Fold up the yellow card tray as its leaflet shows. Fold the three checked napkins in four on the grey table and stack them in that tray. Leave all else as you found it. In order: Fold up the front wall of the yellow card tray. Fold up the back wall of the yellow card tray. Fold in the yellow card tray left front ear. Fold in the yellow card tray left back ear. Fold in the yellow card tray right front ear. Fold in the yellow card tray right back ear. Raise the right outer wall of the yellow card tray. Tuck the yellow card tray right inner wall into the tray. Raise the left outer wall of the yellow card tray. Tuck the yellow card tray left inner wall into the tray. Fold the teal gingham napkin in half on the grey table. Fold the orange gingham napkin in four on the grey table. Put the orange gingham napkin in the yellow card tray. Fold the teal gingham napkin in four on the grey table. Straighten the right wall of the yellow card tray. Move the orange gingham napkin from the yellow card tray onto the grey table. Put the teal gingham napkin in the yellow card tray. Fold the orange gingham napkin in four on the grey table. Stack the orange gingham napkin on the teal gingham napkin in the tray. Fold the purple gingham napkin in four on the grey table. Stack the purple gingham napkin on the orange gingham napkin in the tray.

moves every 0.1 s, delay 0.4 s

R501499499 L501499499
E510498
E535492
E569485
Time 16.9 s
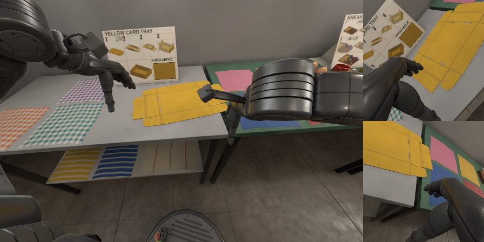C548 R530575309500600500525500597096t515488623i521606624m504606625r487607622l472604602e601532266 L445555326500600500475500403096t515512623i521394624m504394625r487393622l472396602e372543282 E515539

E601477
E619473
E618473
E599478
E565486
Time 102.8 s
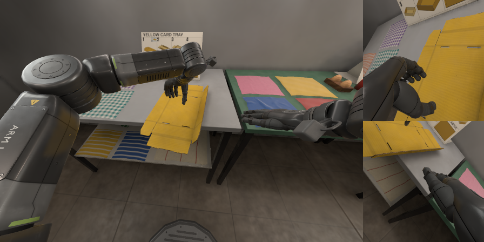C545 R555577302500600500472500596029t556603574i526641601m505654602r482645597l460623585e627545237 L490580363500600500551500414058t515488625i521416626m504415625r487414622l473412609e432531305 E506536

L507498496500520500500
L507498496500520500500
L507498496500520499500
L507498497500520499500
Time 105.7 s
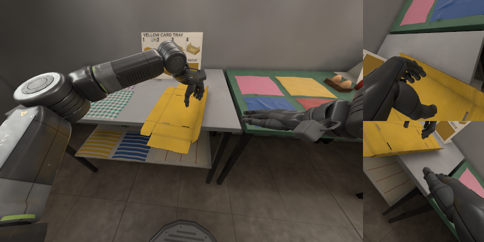C545 R555577302500600500472500596027t556603574i526638604m505654602r482645597l460623585e627545237 L506579358496600499427496432062t515492624i521415626m504414625r487414622l473412609e420540306 E506536

Ri500500499 L507500496499520502500
L508500496499520502500
Ri500500499 L508501496499520502500
Ri501504495 L507501496499520502500
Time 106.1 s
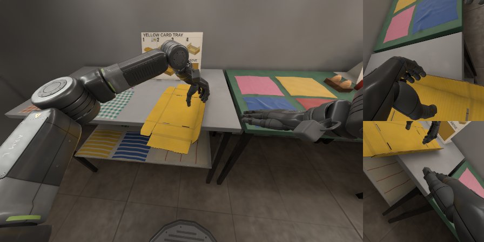C545 R555577302500600500473500596029t556603574i526641600m505654602r482645597l460623585e627545237 L510580356493600499411494456062t515492624i521415626m504414625r487414622l473412609e425543307 E506536

L508500496500520502500
L508500496500520502500
L508500496499520502500
L507502496499520502500e528497498
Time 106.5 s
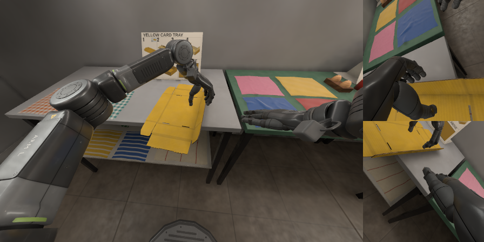C545 R555577302500600500472500596028t556603574i526638603m505654602r482645597l460623585e627545237 L513580355490599500402490482062t515492624i521415626m504414625r487414622l473412609e432545308 E506536

Ri500503496 L504509497499516501500
L501516498500512501500
L498523499
L496523499
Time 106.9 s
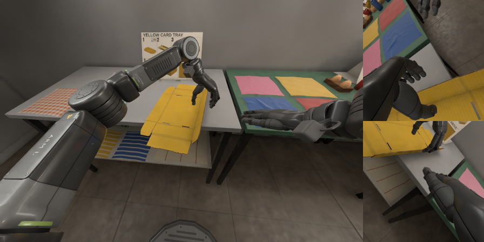C545 R555577302500600500472500596029t556603574i527640601m505654602r482645597l460623585e627545237 L516581354488599502401487506062t515492624i521415626m504414625r487414622l473412609e442546308 E506536

L495520500500500500500
L496514500
L498507499
hold
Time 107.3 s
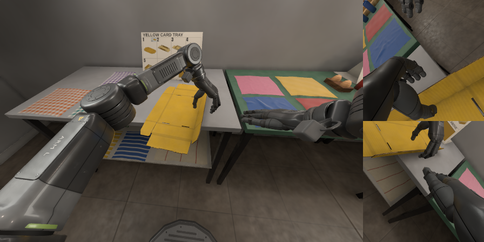C545 R555577302500600500472500596029t556603574i526640601m505654602r482645597l460623585e627545237 L517588353486599503404486524062t515492624i521415626m504414625r487414622l473412609e447548308 E506536

hold
L499499499
hold
hold
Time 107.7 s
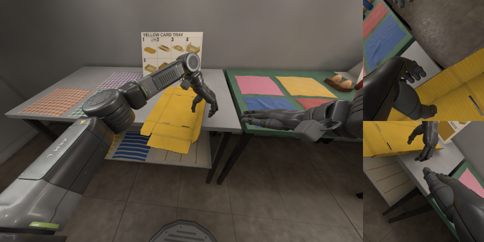C545 R555577302500600500472500596029t556603574i526640601m505654602r482645597l460623585e627545237 L516593354486599503404486524062t515492624i521415626m504414625r487414622l473412609e445552308 E506536

hold
L500498499
hold
hold
L499499499
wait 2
Lt500495500i500503500m500505500r500505500l500506500
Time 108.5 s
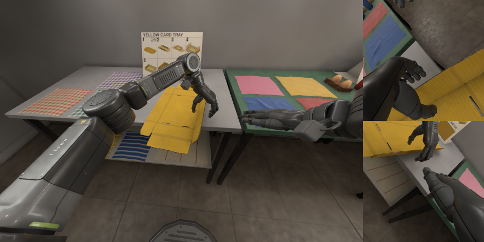C545 R555577302500600500472500596029t556603574i526640601m505654602r482645597l460623585e627545237 L516593354486599503404486524062t515492624i521415626m504414625r487414622l473412609e446552308 E506536

hold
Lt500495500i500504500m500505500r500505500
Lt500496500i500504500m500505500r500505500l500505500
Lt500496500i500504500m500505500r500505500l500505500
Lt500496500i500505500m500505500r500505500l500505500
Lt500496500i500506500m500505500r500505500l500505500
Lt500496500i500506500m500505500r500505500l500505500
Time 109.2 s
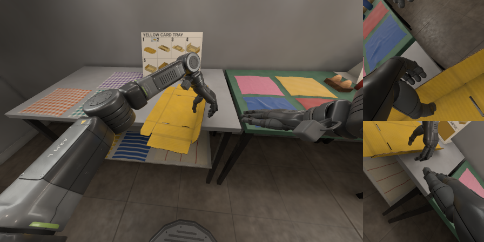C545 R555577302500600500472500596029t556603574i526640601m505654602r482645597l460623585e627545237 L516593354486599503404486524054t515487625i521418626m504419625r488418622l473418609e446552308 E506536

Lt500496500i500506500m500505500r500505500l500505500
Lt500496500i500507500m500505500r500505500l500505500
Lt500495500i500507500m500505500r500505500l500505500
Lt500495500i500507500m500505500r500505500l500505500
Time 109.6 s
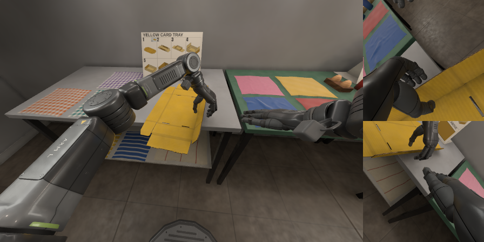C545 R555577302500600500472500596029t556603574i526640601m505654602r482645597l460623585e627545237 L516593354486599503404486524044t515483625i521424626m504425625r488425622l473424609e446552308 E506536

Lt500495500i500507500m500505500r500505500l500505500
Lt500495500i500507500m500505500r500505500l500505500
Lt500495500i500507500m500505500r500505500l500505500
Lt500495500i500507499m500505500r500505500l500505500
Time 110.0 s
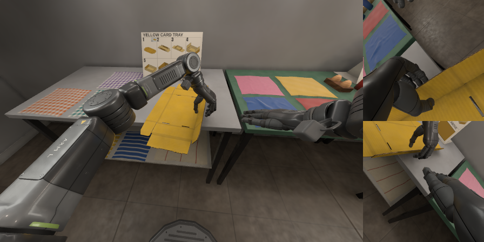C545 R555577302500600500472500596029t556603574i526640601m505654602r482645597l460623585e627545237 L516593354486599503404486524031t515478625i521432626m504431625r488431622l473431609e446552308 E506536

Lt500495500i500507499m500505500r500505500l500505500
Lt500494500i500507500m500505500r500505500l500505500
Lt500494500m500505500r500505500l500505500
Lt500494500m500505500r500505500l500505500
